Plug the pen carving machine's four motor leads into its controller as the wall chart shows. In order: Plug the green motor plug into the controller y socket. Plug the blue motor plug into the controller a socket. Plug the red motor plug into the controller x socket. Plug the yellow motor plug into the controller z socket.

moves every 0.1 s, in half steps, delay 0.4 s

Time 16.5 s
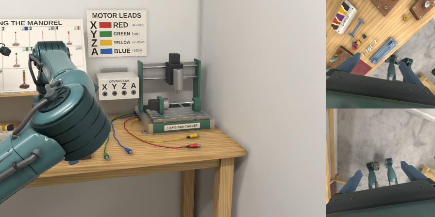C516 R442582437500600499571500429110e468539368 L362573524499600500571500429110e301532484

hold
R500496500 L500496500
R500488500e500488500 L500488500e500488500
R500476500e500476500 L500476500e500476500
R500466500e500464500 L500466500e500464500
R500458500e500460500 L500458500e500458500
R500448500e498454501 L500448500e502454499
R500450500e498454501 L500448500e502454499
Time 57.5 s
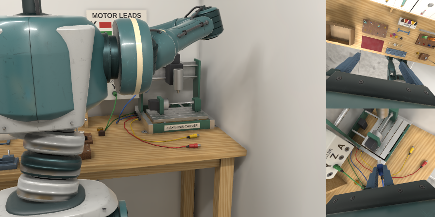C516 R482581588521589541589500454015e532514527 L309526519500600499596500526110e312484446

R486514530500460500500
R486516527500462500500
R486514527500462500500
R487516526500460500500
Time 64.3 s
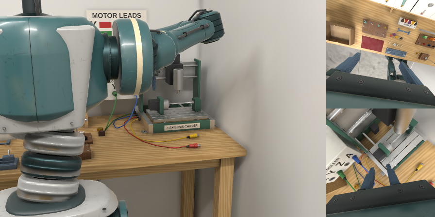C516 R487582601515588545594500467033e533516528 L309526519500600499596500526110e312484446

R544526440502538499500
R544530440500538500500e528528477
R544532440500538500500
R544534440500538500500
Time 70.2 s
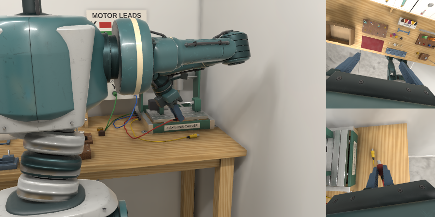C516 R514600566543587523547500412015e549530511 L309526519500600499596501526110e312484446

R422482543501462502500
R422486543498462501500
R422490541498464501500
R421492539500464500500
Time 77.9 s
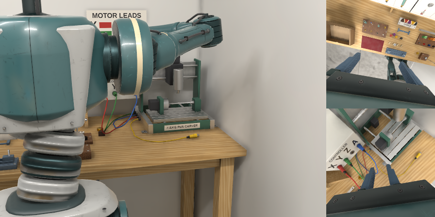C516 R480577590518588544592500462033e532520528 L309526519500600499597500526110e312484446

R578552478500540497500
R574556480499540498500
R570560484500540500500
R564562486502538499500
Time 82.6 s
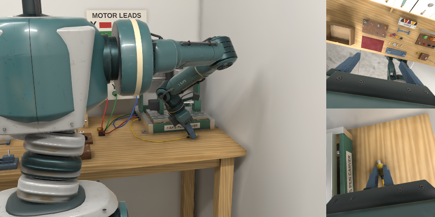C516 R529624580548586517534500406015e541535521 L309526519500600499597501526110e312484446

R464406516500464500500
R456412518500462500500
R448420522498462501500
R442430524498462501500
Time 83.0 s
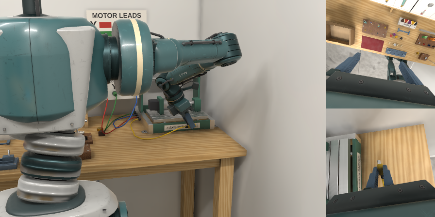C516 R527611581545587520540500408015e545531517 L309526519500600499597501526110e312484446

R436440526498460501500e486478517
R432450527500460500500e482476520
R431462526500462500500
R429474524498462501500
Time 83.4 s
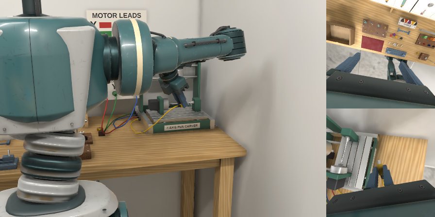C516 R518592585538587531564500423015e547527514 L309526519500600499596501526110e312484446

R428482526498462501500
R428492526498462501500
R427502524498462501500
R428512523498462501500
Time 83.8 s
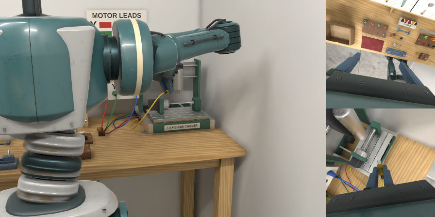C516 R504581590527588540583500445015e544523518 L309526519500600499596500526110e312484446

R431520523500460500500
R437522524500460500500
R438528522498462501500e472500523
R444530523498462501500
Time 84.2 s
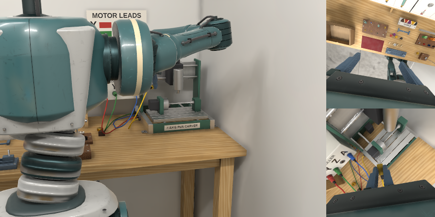C516 R488579596514588545595500470015e538521524 L309526519500600499597501526110e312484446

R451530525500462500500
R458528527500466500500
R464524532500474500500
R474518534500484500500
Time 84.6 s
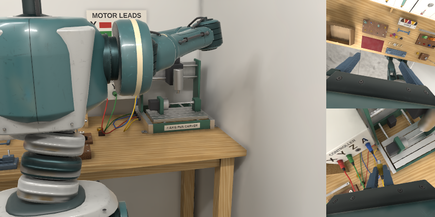C516 R474584601500589546600500499015e531522530 L309526519500600499597501526110e312484446

R482508535
R490502529
hold
hold
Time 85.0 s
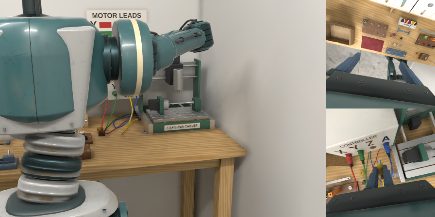C516 R464590607489589544597500523015e525524534 L309526519500600499597501526110e312484446

R500498500
hold
R500500503
R499500506
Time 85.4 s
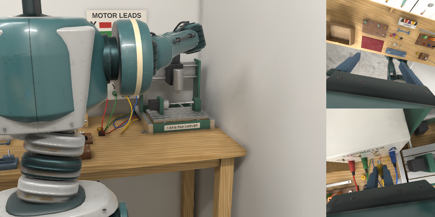C516 R462592612488589544597500526015e521526537 L309526519500600499597501526110e312484446

R499500508
R498500510
R498500510
R498500510
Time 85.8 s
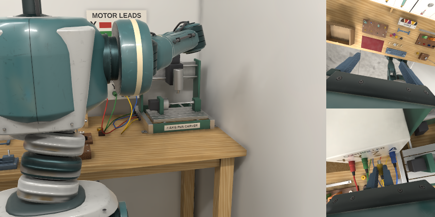C516 R462592612488589544597500526015e520526537 L309526519500600499596500526110e312484446

R496500511
R496500511
R497500513
R497498513
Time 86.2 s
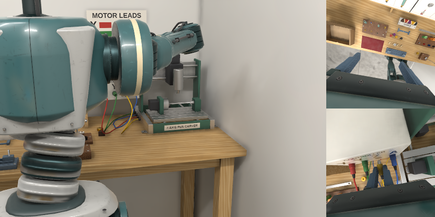C516 R461592614488589544597500526015e519526538 L309526519500600499596501526110e312484446

R499498514
R497498515
R497498518
R495498522
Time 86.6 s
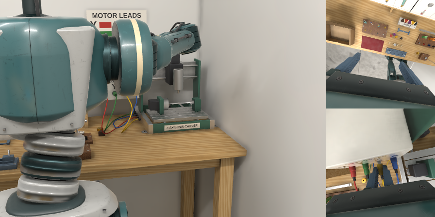C516 R461592616488589543597500526015e517526539 L309526519500600499597500526110e312484446

R495500525
R496498524
R494498528
R498504504500500500500
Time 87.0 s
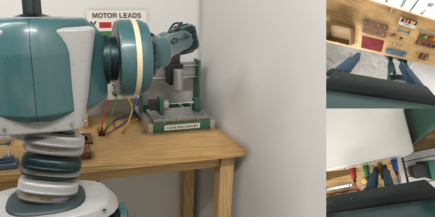C516 R460592617489590542597500526015e515527540 L309526519500600499597500526110e312484446

hold
R500504500
hold
hold
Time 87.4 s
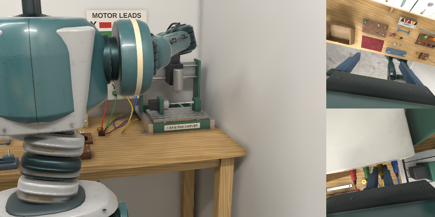C516 R460592619489591541597500526016e513527540 L309526519500600500597500526110e312484446

hold
R499504498
R500504497
hold
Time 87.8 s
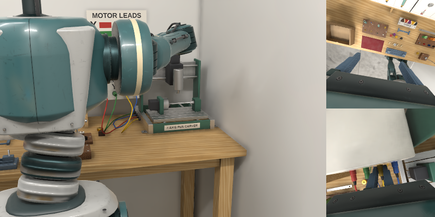C516 R460592619489590541597500526015e514527540 L309526519500600499596500526110e312484446

R502504496
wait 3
R500500500500500500500
hold
hold
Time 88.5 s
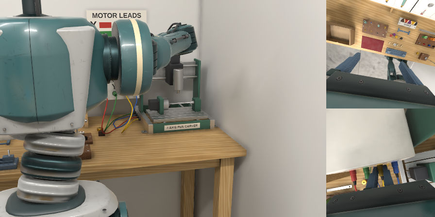C516 R460592619489590542597500526015e514527540 L309526519500600499596500526110e312484446

hold
R500500500500500500518
hold
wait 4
R502492493
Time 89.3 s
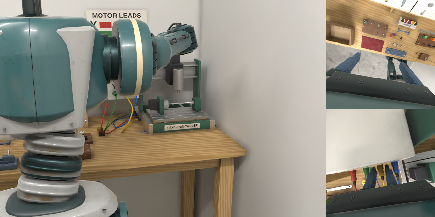C516 R460592619489590542597500526029e514527540 L309526519500600499597500526110e312484446

R505474481497500500500
R509452464
R512432446
R513426430
R512428420
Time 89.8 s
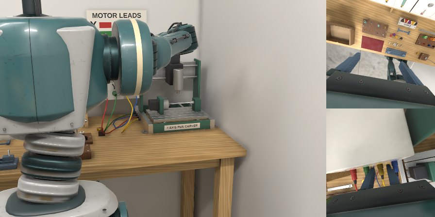C516 R460591618489590542597500526033e515527540 L309526519500600499597500526110e312484446

R514434413
R513440409
R513448409
R510460417e538488464
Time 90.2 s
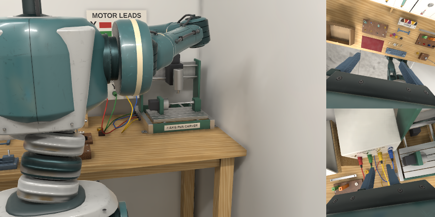C516 R463577605489590541597500526033e524521535 L309526519500600499597500526110e312484446

R508470431e527486470
R507480448e521494478
R503488466
R500494484
